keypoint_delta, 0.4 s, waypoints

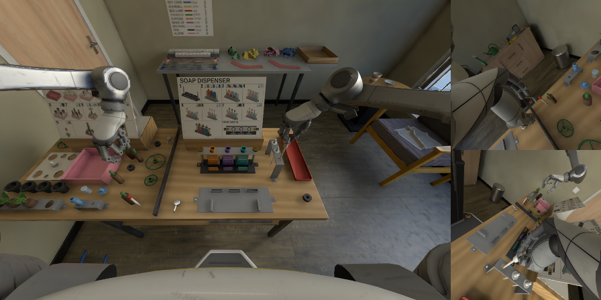R 246 424 409, 0 100 1, -99 0 -11, 4, tips 16 37 134, 26 59 135, 7 56 135, -11 45 61. L -371 415 337, 1 100 0, 21 0 98, 42, tips 14 -21 134, 25 -80 136, 7 -79 135, -11 -44 71. Base. Head 0 50. Camera 688, 0 77 64, 100 0 0

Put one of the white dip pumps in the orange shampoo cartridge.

R434451514498500496507501497t500508497i499496498m500495497r500502499 L500500499502500505498500497t500500499i500500500m500500500r500500500 B500500500 E500500
